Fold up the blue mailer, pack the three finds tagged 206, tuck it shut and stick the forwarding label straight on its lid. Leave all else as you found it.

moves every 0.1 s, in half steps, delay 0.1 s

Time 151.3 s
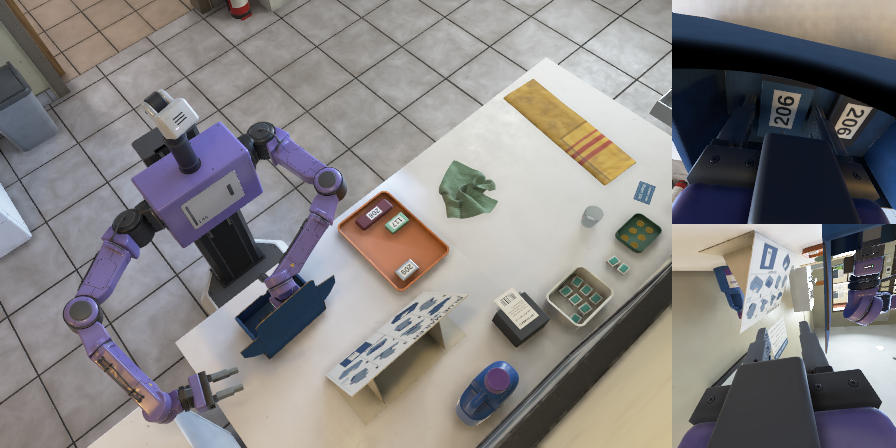C560 R413862338591517538461501592039e306830375 L438905405500600501427501432070e476834477

L501446502
L500396500e504442512
L499358498e499428508
L503354507500500500500e501426517
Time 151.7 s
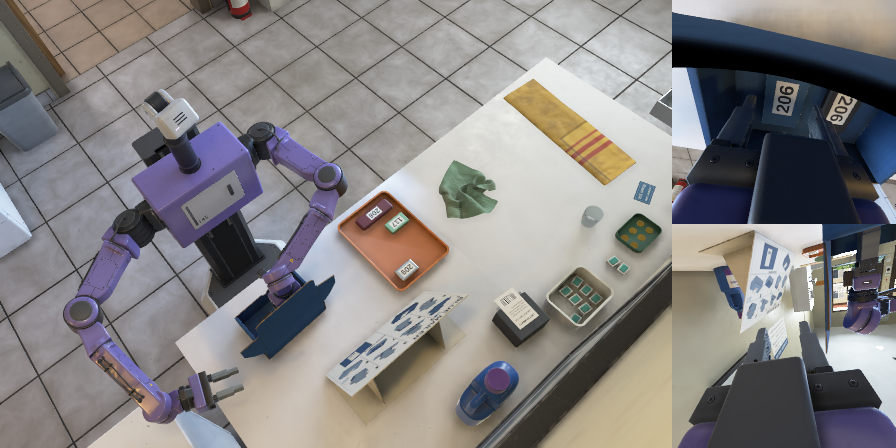C560 R413862338591517538461501592039e306830375 L439895405500600500427500432070e477829478

L527396543e523446545
L556446583500504500500e550470585
L579486611501516502500e568498617
L588500619501532502500e564516625
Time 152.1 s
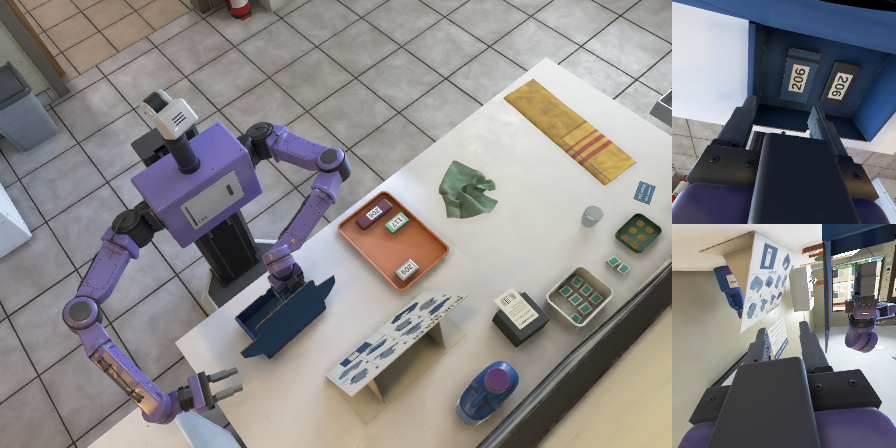C560 R412862338591517538461501592039e306830375 L444878413501600500426500433070e480819485

L588504614503552500500e554526626
L585506603502566499497e541534618
L583506595502576499500e530536614
L584506592502578499500e520538612
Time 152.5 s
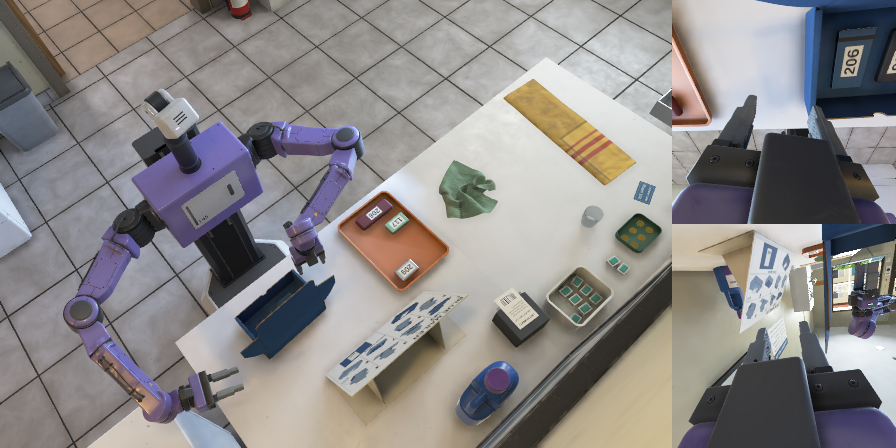C560 R413862339591517538461501592039e306830375 L457878430500600499411500454068e490823507

L587510597503580500500e512538614
L591514601503578500500e502532621
L595520609503574500500e492532624
L594522612502568499500
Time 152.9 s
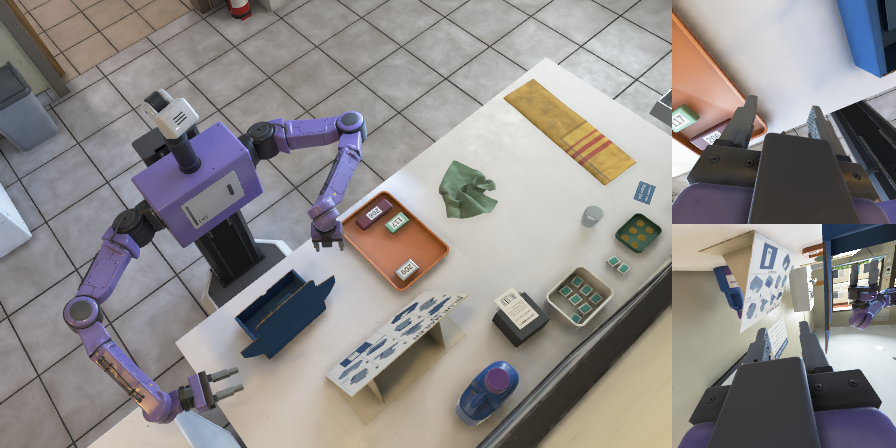C560 R413862338591517538461501592039e306830375 L474879449500600499400500505067e493829528

L594526614502564499500
L594528614502562499500
L594528614502562499500
L594528614502562499497
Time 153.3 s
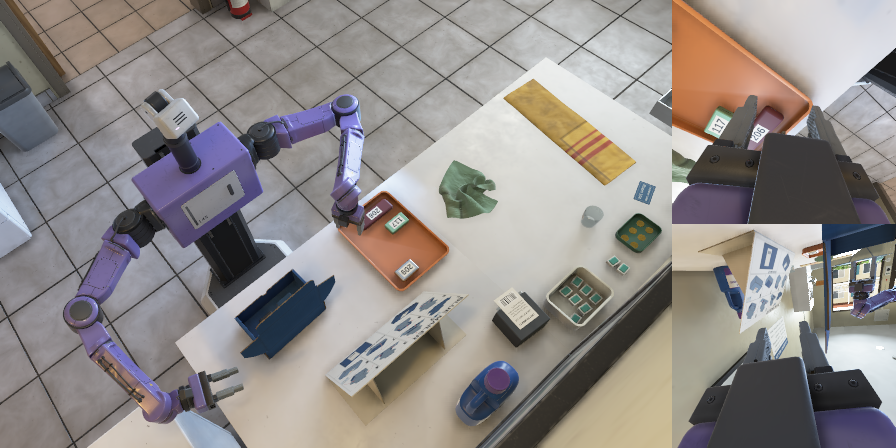C560 R413862338591517538461501592039e306830375 L490883468500600499409500542067e489833550

L594526614502562499500
L587526609502558499500
L561518577502540499500
L531510539
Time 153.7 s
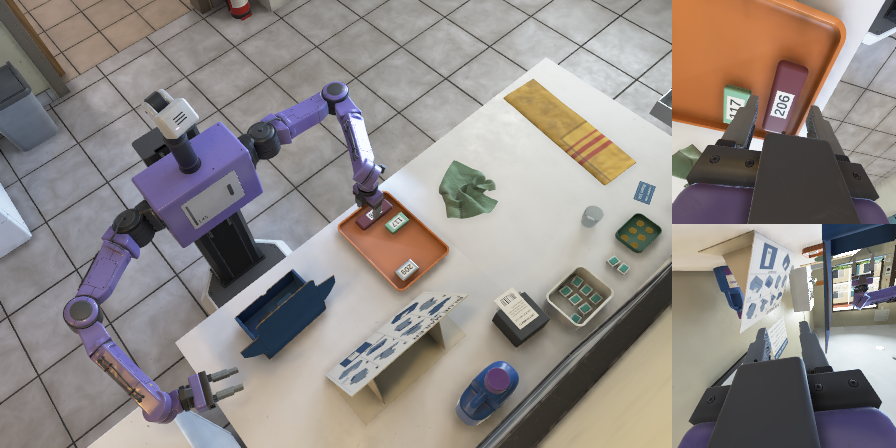C560 R413862338591517538461501592039e306830375 L505887485500600500428500569064e480834566

hold
hold
hold
hold
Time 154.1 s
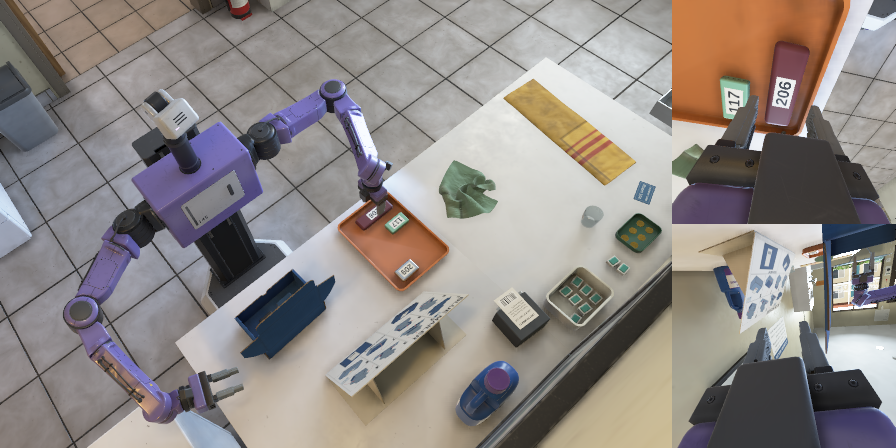C560 R413862338591517538461501592039e306830375 L509889490500600500434500575064e478834569

hold
L498532501
L498562501500502500500
L498574501
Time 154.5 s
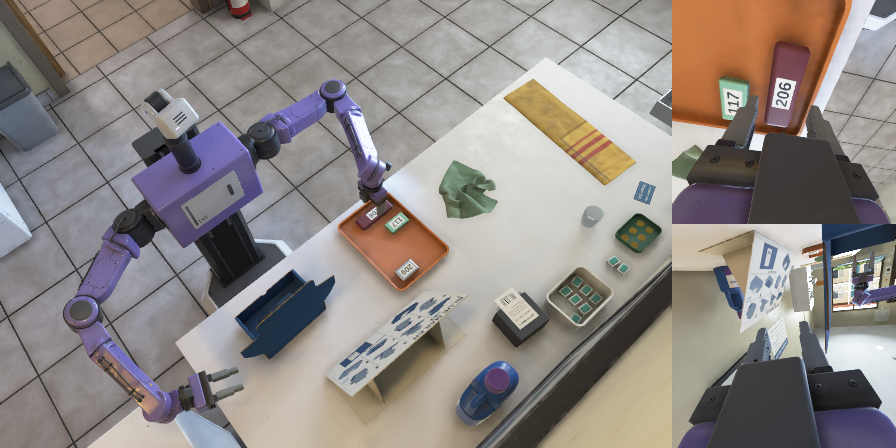C560 R413862339591517538461501592039e306830375 L508891490501600500434500575064e478834569

L501560502
L501546502500500500500
L498538501
L498526501
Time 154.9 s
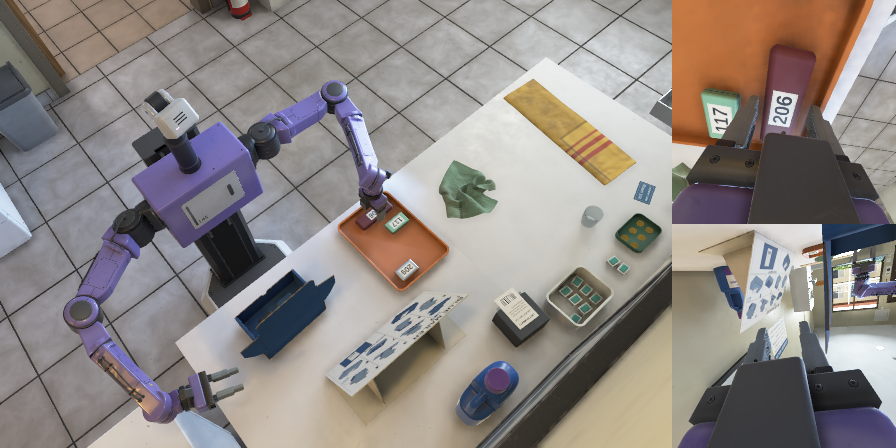C560 R413862339591517538461501592039e306830375 L508902490500600500435500576064e479835568

L498514501500500500480
L498504504
hold
hold
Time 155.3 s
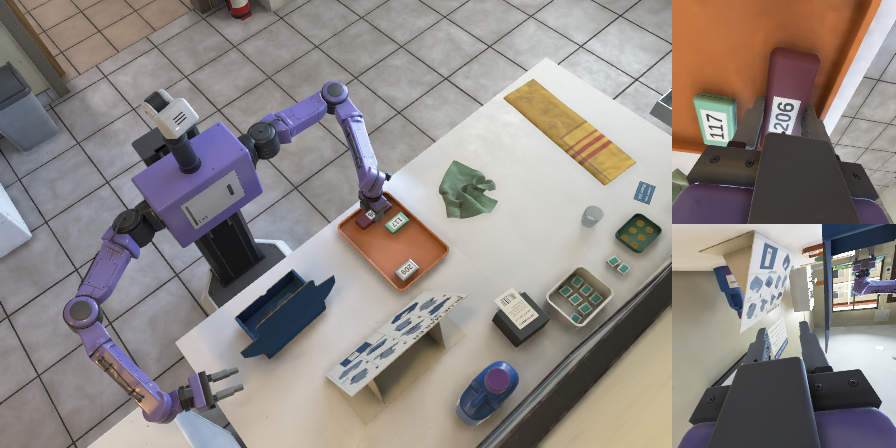C560 R413862338591517538461501592039e306830375 L508905491500600500435500576049e479835568

L498502501500500500494
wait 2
L491452492
L478408479
L447392450500498500500
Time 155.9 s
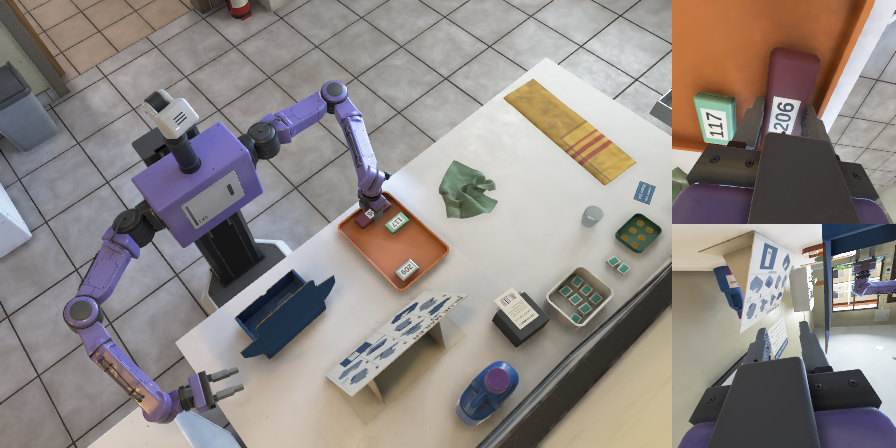C560 R413862338591517538461501592039e306830375 L508903491500600501435500576049e478835568

L417418425
L395442404
L391454395500498500500e551494416
Re503492500 L389456397e552496402
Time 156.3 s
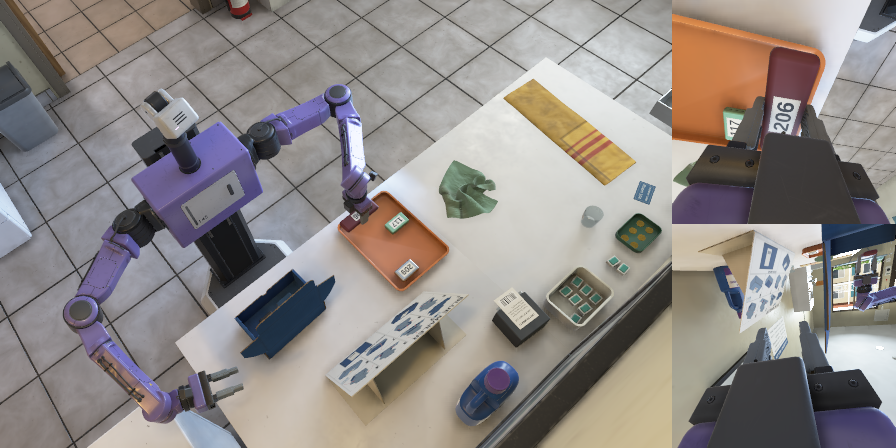C560 R413862339591517538461501592039e306830375 L493887477501600501434500575049e482834562

L388460398
L391462395
L393468391498498501500
L401478382e519482351
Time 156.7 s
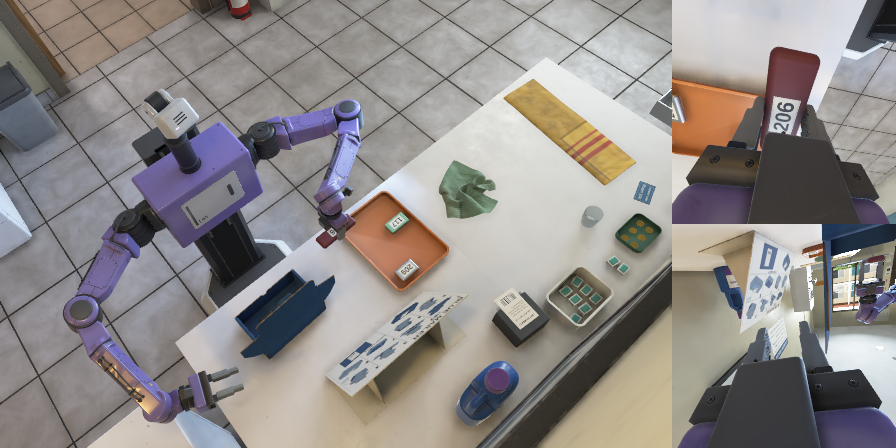C560 R413862339591517538461501592039e306829375 L474880459501600501433500574049e491833543

L406490376e506486344
L409500370e493494344
L411502369e476494342
L414504369e462494346
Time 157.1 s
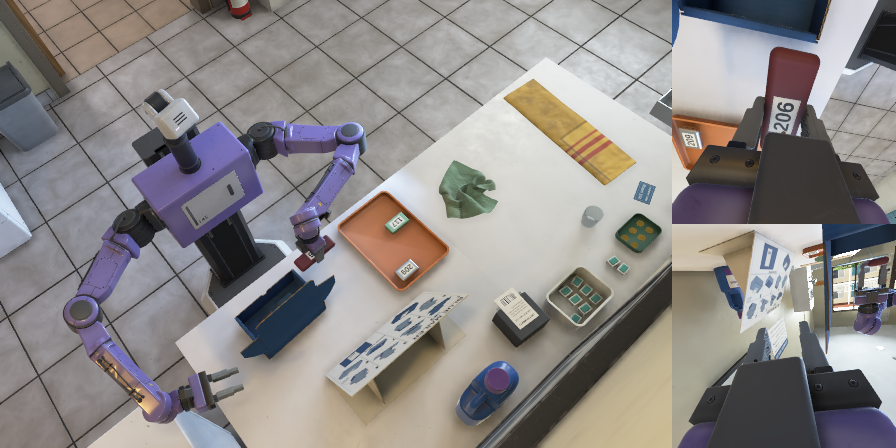C560 R413862338591517538461501592039e306829375 L458878438500600501432499574049e493830517

L415502368e449490356
L414504369497498500500e436494362
L414506369e425498371
L420522377e420514384
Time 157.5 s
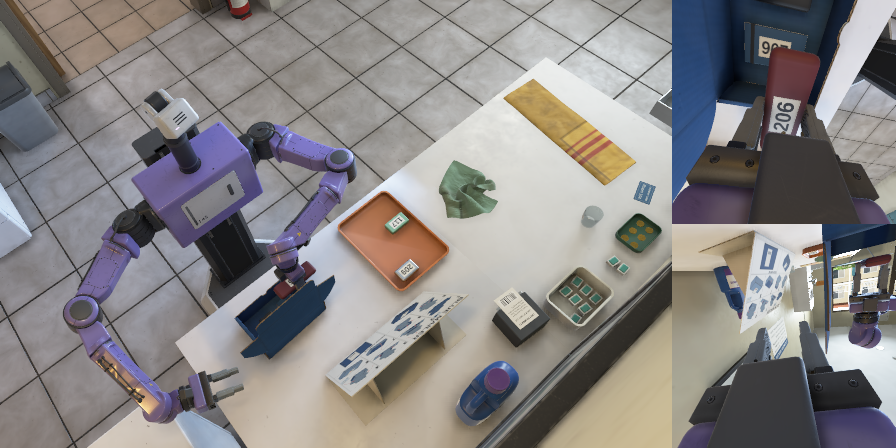C560 R413862338591517538461501592039e306829375 L442879415500600501432499573049e485828490

L431546391e423530403
L455586428e447552437
L480614465e472568471
L498608491e492560493
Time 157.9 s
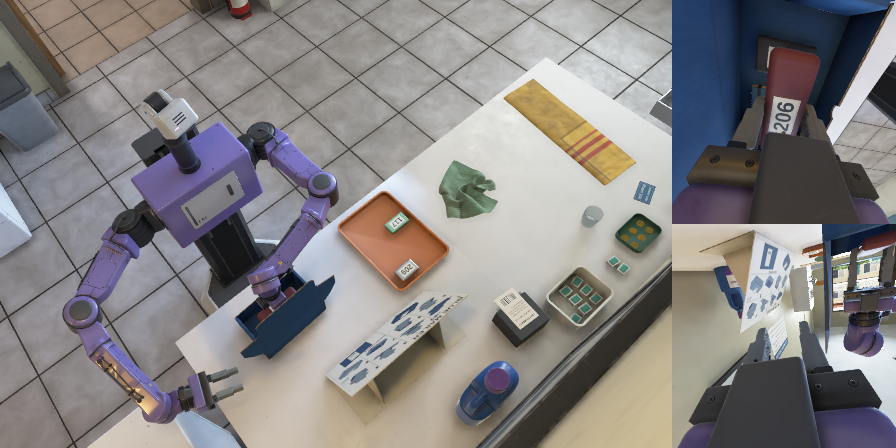C560 R412862338591517538461501592039e306829375 L431886399501600501432499573049e471832472

L506578501e498546501
L506542501
L503518500500500500513
hold
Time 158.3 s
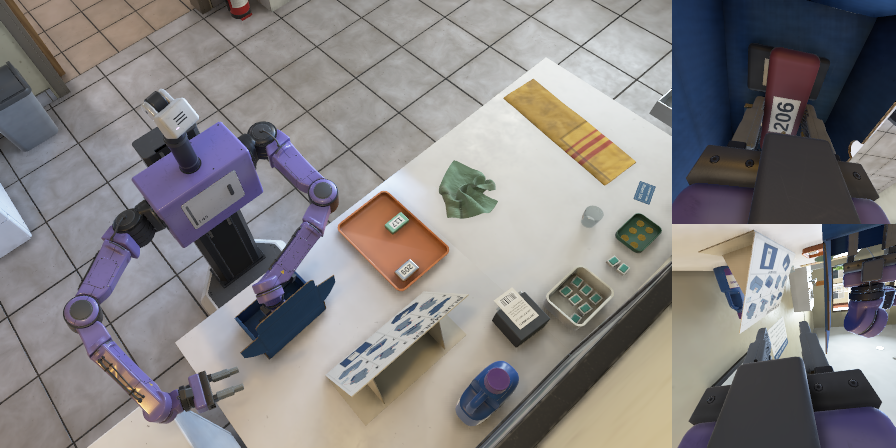C560 R413862339591517538461501592039e306829375 L431901397500600500432500573049e470841471

hold
hold
L503492500
L500454500
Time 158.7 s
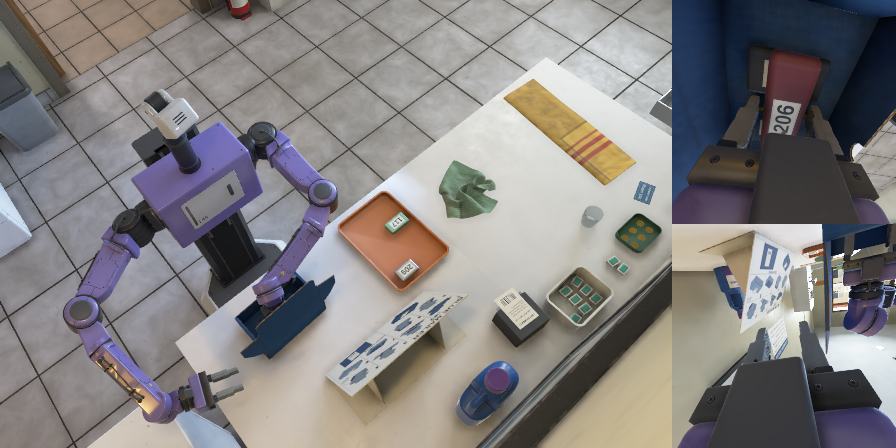C560 R413862338591517538461501592039e306829375 L431902397500600501432500573062e470841471

L500410500e504448499
L500378500e502434499
L505374506498500501494e509434511
L531400532489500512500e548460554
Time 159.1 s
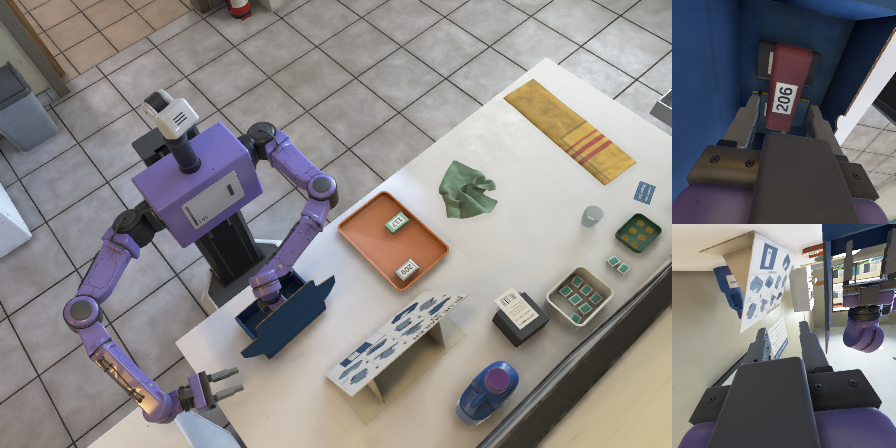C560 R413862338591517538461501592039e306830375 L431886397500600500432500573059e471834471

L558434563480500523495e588498607
L584458589472500532500e607534647
L593468597469500535495e596546671
L596468597468500536500e574550679
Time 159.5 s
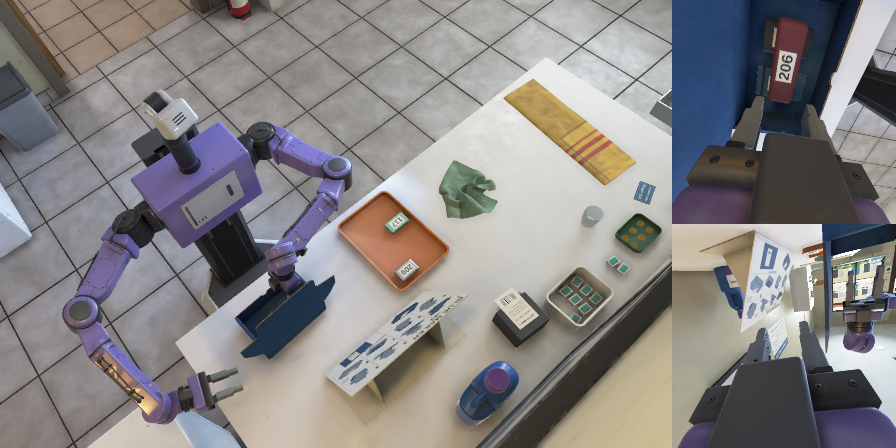C560 R412862338591517538461501592039e306829375 L441874408487598488432500573046e482831485

L594466592468500536500e550544678
L600458577466500537500e528538670
L608452562464500542500e510530651
L617446547461500544500e497524625
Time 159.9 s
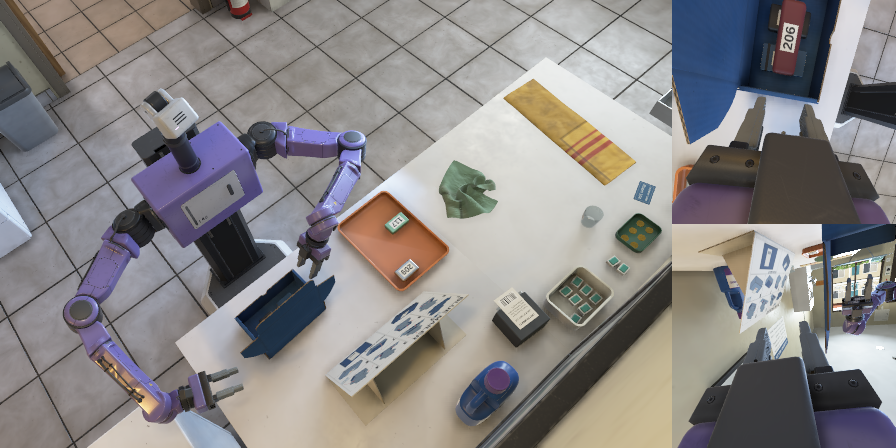C560 R412862338591517538461501592039e306829375 L457867423466589468432500573046e493839516

L619450528459500545504
L605472480464500539500
L582498437473500530500
L548510431484500518500
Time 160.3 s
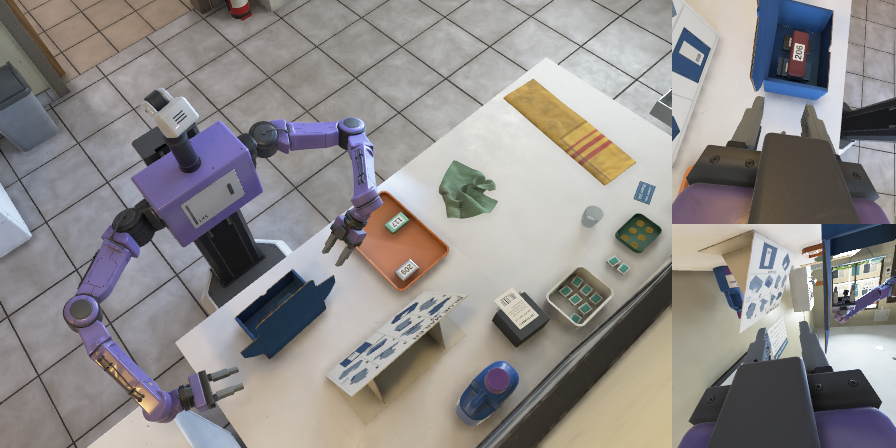C560 R413861339591517538461501592039e306829375 L477860426446568450432500573050e492843533

L522510457
L504504486
hold
hold
